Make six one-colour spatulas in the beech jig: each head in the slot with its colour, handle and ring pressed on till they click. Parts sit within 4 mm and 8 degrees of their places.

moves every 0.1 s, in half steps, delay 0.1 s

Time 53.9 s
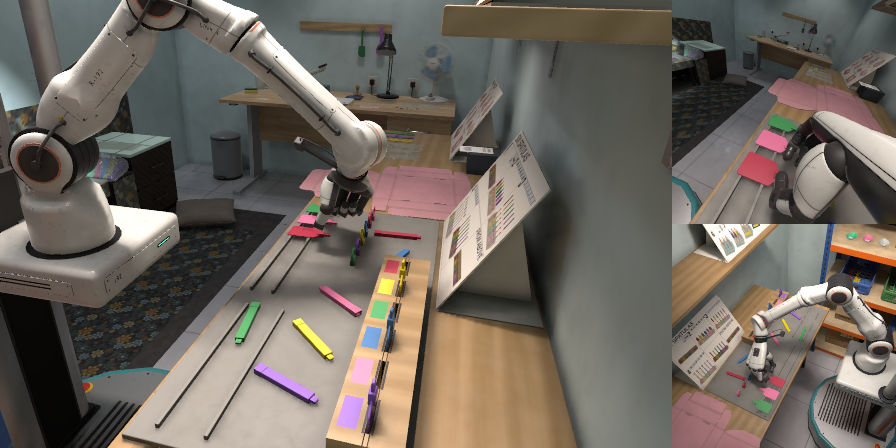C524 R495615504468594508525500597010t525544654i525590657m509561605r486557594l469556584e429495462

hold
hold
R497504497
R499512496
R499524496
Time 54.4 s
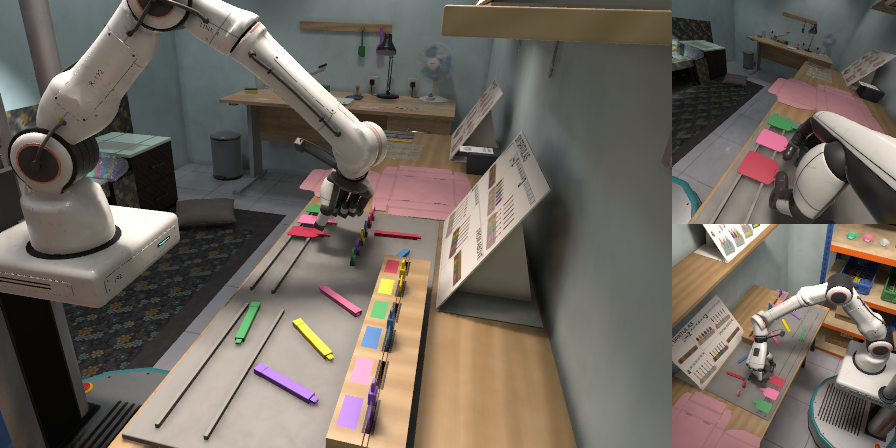C524 R495615503468594508524501597010t525544654i525590657m509561605r486557594l469556584e429496462

R499532496501498501500
R497534497
R499530499
R499518499
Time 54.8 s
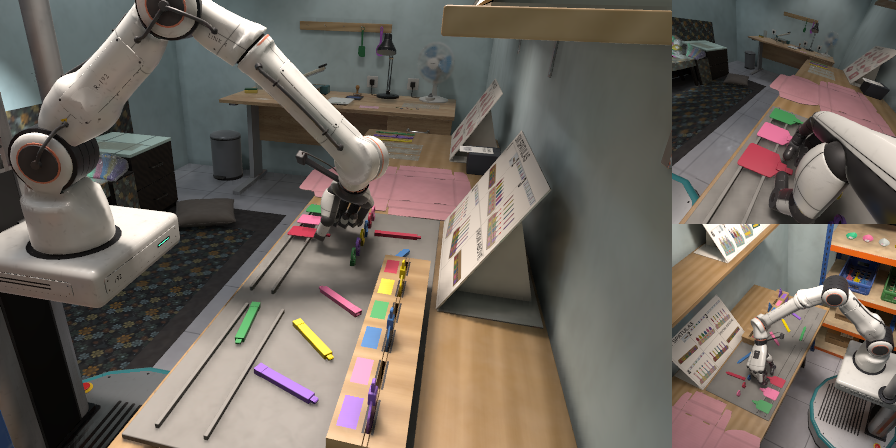C524 R496622503466594508523500597010t525544654i525590657m509561605r486557594l469556584e433499462

R497508497
hold
hold
hold
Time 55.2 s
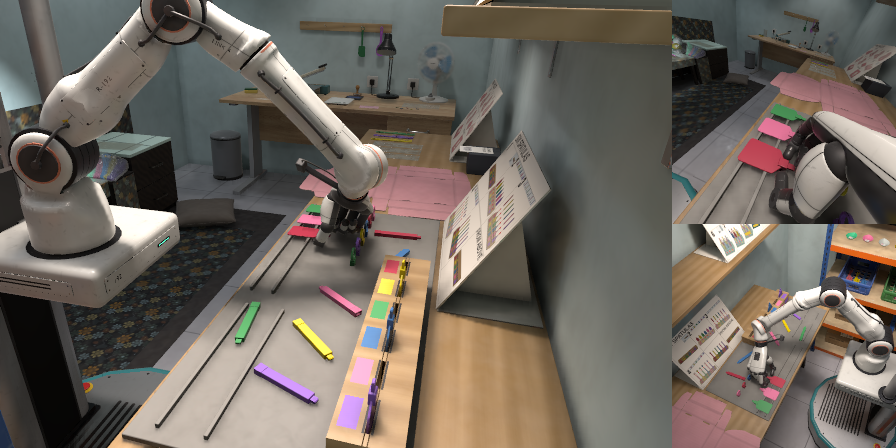C524 R496625502467594508524500597010t525544654i525590657m509561605r486557594l469556584e435500462

Rt500504501i501495500
hold
Rt499504501i500495500
Rt500503500i500495500
Ri500495500
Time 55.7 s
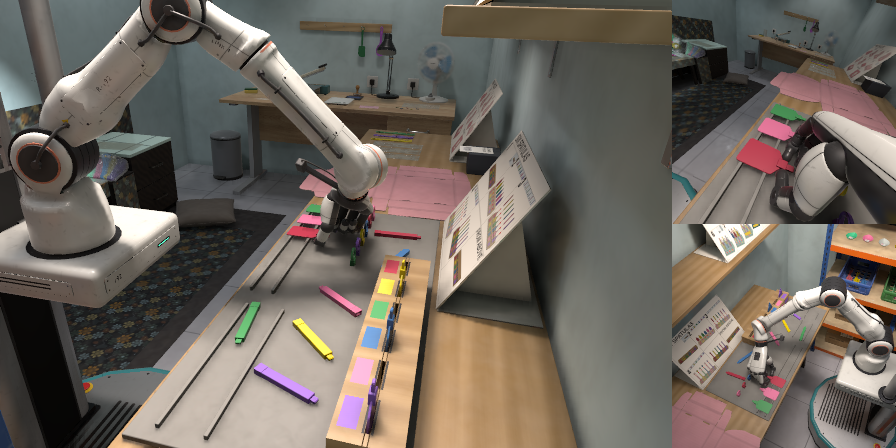C524 R496625502467594508524500597004t524548655i525585657m509561605r486557594l469556584e434500462

Rt500499499i500499499
Rt501506496i501494496m500500499r500501498l501500499
Rt502513493i503487492m500500496r500500496l501501496
Rt502518491i503483490m500500495r500500496
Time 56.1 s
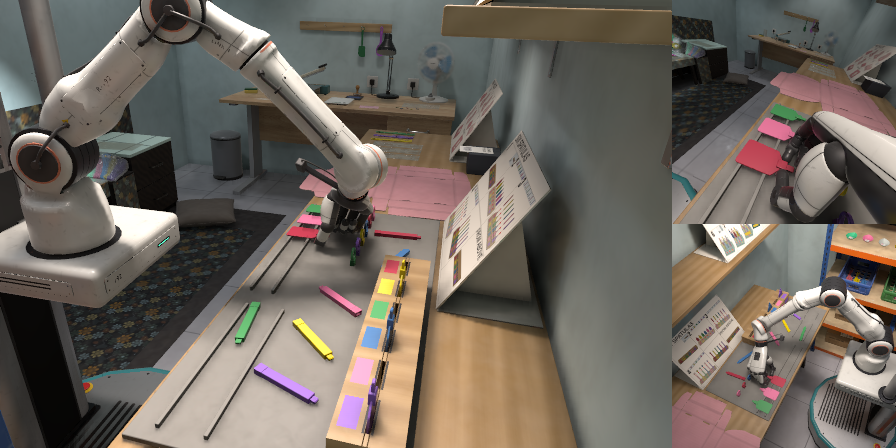C524 R496625502467594508524500597003t524548654i526583656m509561605r486557594l470556584e434500462

Ri503484491m500500495r500500496l501501496
Rt502517493i503484492m500500495r500500496l501501497
Rm500500496r500500496l501501497
Rm500500496r500501496l500501497
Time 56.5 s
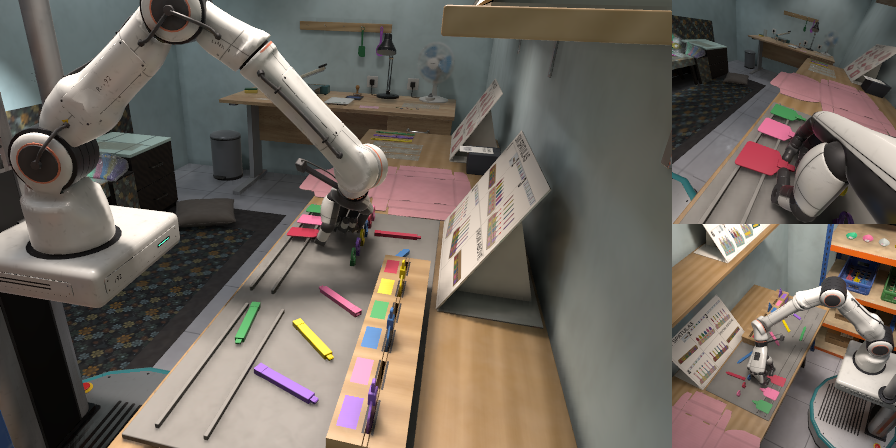C524 R496625502467594508524500597000t524551653i526581656m509562597r486557588l470557578e434500462

Rm500500496r500501496l500500497
Ri504483491m500500496r500501496l500501497
Rm500501496r499501496l500501497
R499496499
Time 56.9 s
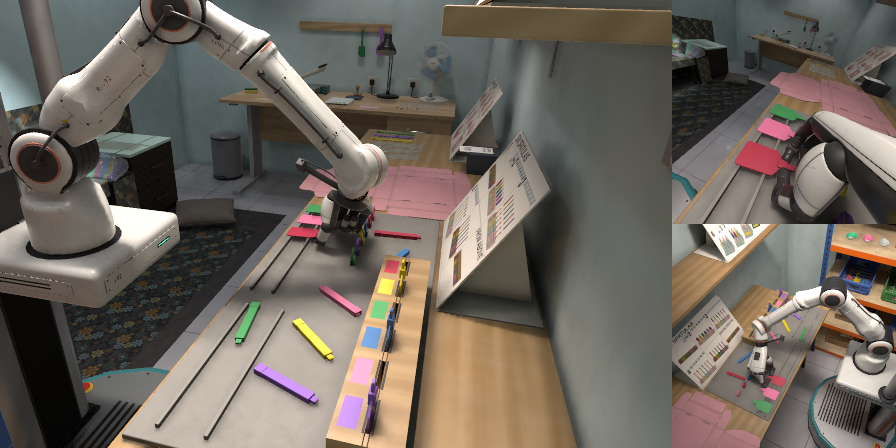C524 R496625502467594508524500597000t524551653i527581656m509562593r486558583l470558575e434500462

R499490499m500502498r499502498l500501498
R499482499
R499472499497500497500
R500462497495500494500t505516493m500500499r500502499
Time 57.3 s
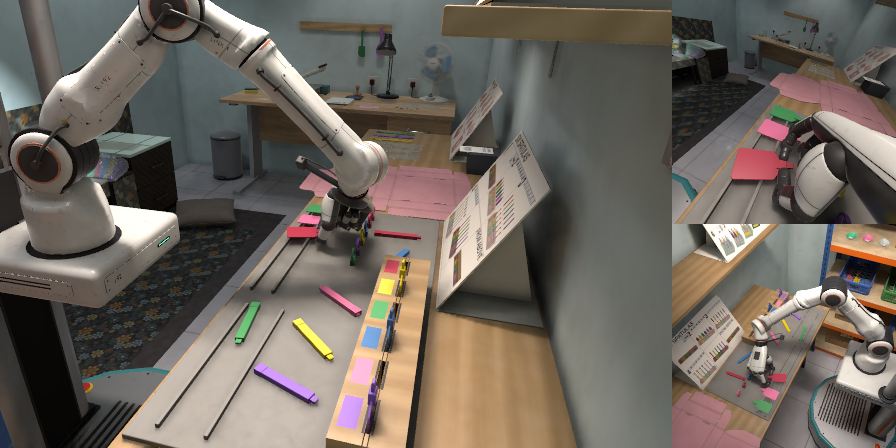C524 R496623502467594508524500597000t523551653i532580656m509564590r486560580l469560572e433498462

R503450492488498490500
R508444485477496484500
R512444481470496476500
R515446475463496469500t506515493
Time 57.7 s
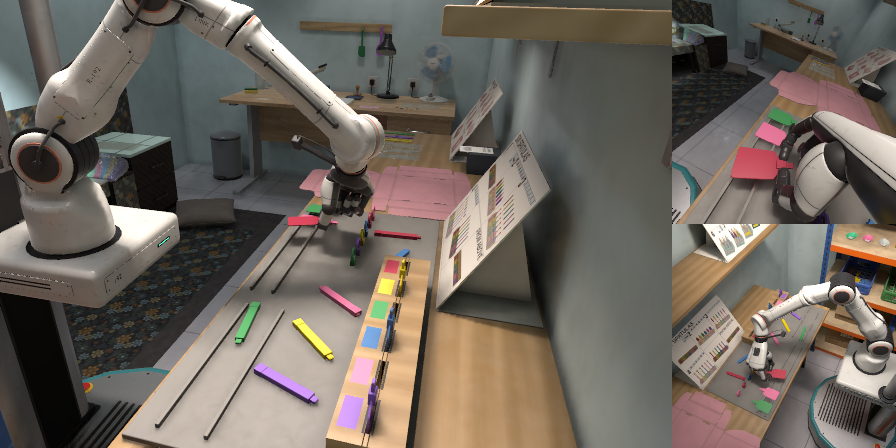C524 R498612499477597495523511597000t523551653i532580656m509564589r486561580l469560572e422490464

R515454472459496465500
R518458469459496462500
R521462467462496459500
R523464463465498456500
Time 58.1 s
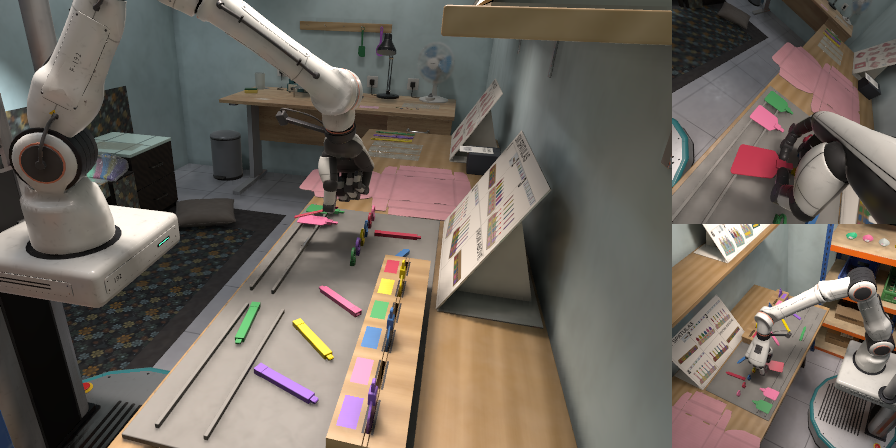C524 R503604493499595470526529592000t525551654i533580656m509564589r486561580l469560572e410483466

R526464457468498454500
R527466453472496450500
R529468449481492450500
R532470446489490450500
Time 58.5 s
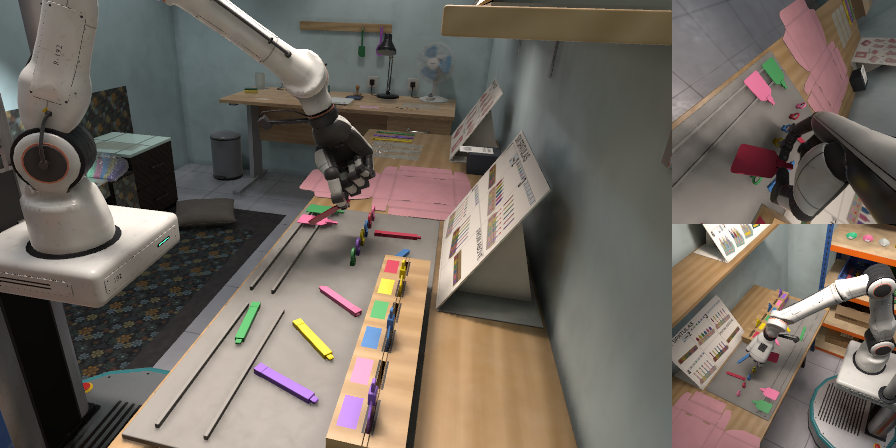C524 R511594481534578448538539584000t525551653i533580656m509564589r486561580l469560572e393477465

R532472443495490453500t505516493i497483490
R529476449497490462500
R529480449497492465500
R533482442498492463500
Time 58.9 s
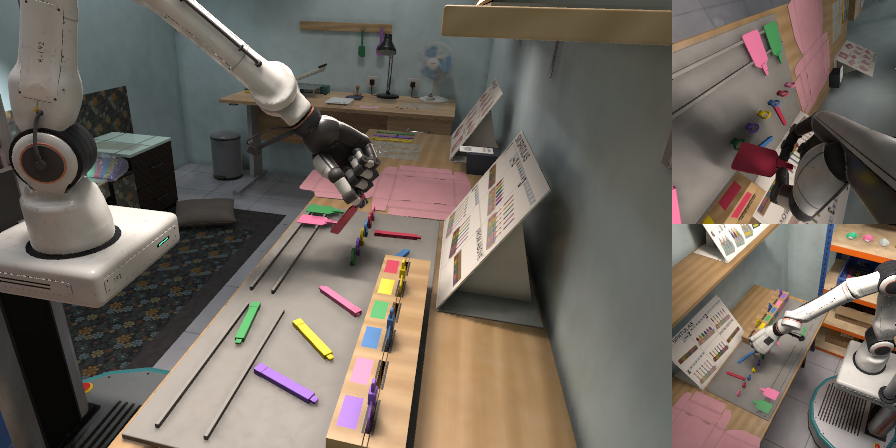C524 R519588472558563448543530585000t526550654i531581656m509564589r486561580l469560572e387475462

R538480435500490462500
R539482433505488465500
R536488436511484471500
R538492435515480475500
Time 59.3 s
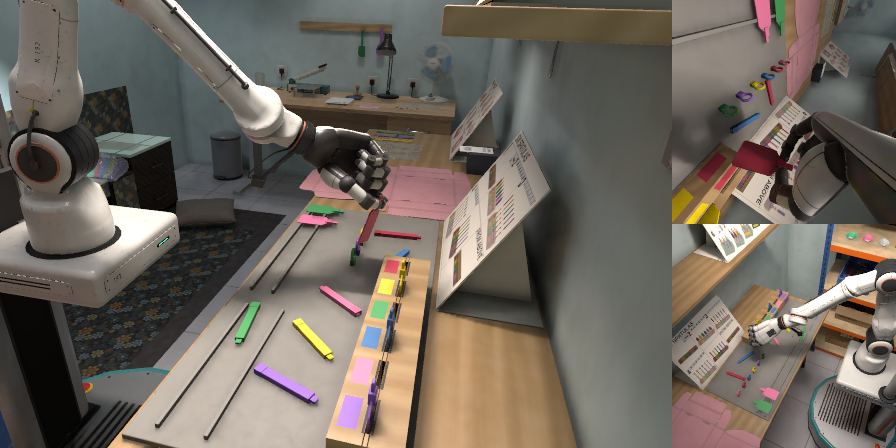C524 R528583460576546455543516589001t527550654i531581656m509564589r486561580l469560572e390476460

R538498438516478479500
R533504445515478486500t505517493
R527508453512480489500
R520510465509484492500
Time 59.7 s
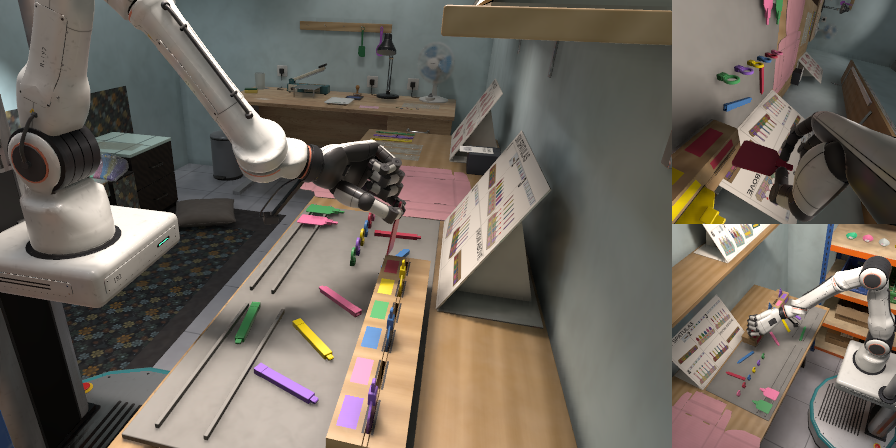C524 R536582448588539473529500596001t527550654i531581656m509564589r486561580l469560572e402480452

R512510475506488495500
R506508486
R500508494
hold
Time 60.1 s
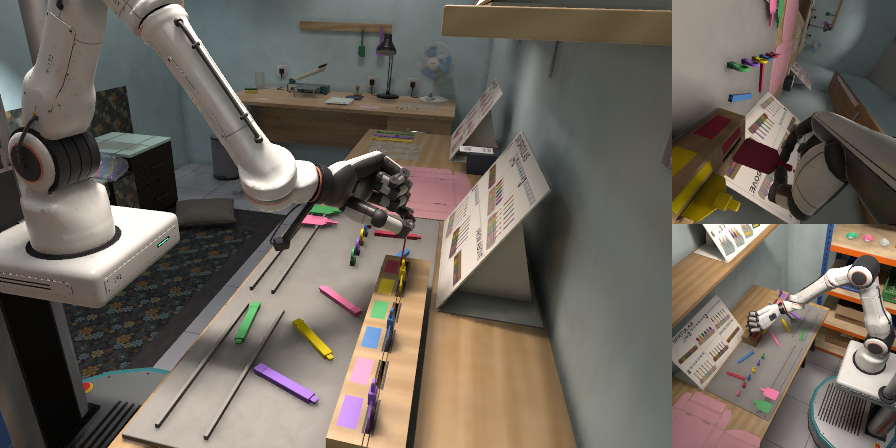C524 R540585443592536484520495598001t529550654i531581656m509564589r486561580l469560572e409484446

hold
hold
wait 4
R499498501
hold
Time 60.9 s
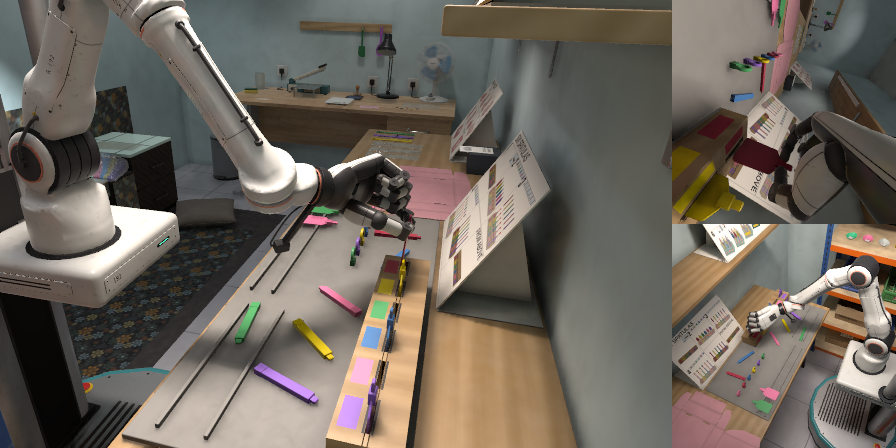C524 R540585443592536483520495598001t529550654i531581656m509564589r486561580l469560572e410484446

hold
R497498500500500497500
R497502500499498490500
R499508499498496486500t504516493i499483490
